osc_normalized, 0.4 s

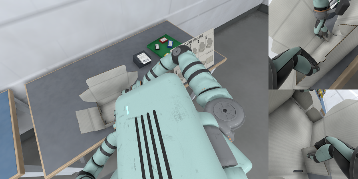R 504 -79 41, 25 -13 -96, 53 85 2, 0, tips 16 34 104, 18 45 105, 6 41 104. L 369 40 82, 14 -1 -99, -99 4 -14, 4, tips 12 -28 104, 14 -44 104, 4 -45 104. Base. Camera 57 69 842, 49 -23 -84, -49 -87 -5

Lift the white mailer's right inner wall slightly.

[0.000, 0.001, -0.001, 0.000, 0.000, 0.000, 1.00, 0.000, 0.000, 0.000, 0.000, 0.000, 0.000, 0.000, 0.000, 0.000, 0.002, 0.280, 0.233, -0.072, -0.107, -0.286, 0.32, -0.001, 0.062, 0.002, 0.012, -0.097, 0.008, -0.001, -0.083, 0.009, 0.000, 0.000, 0.000]
